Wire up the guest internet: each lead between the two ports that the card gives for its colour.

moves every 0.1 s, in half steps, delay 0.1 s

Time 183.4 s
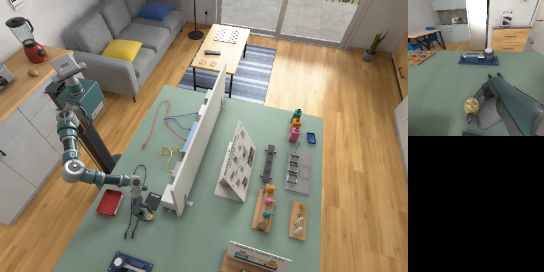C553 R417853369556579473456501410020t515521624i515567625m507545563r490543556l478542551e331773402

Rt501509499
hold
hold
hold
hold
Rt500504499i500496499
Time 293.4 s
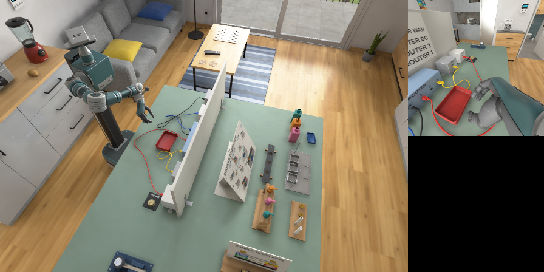C553 R407815526556581484472500404031t515524624i524570625m506570625r490540566l479539560e346746498

done
